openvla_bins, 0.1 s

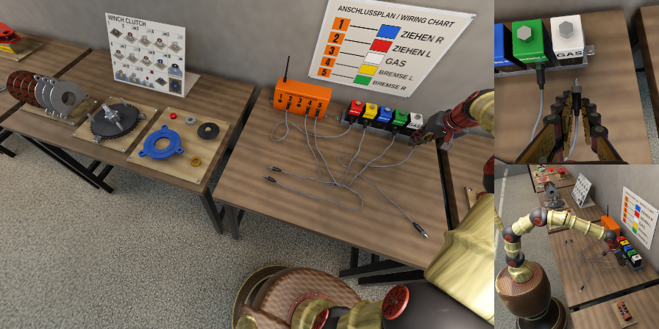R 649 -92 806, 14 21 97, 92 34 -21, 13. Base. Camera 736, 0 -52 -85

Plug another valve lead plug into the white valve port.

129 126 135 127 125 123 0 128 128 128
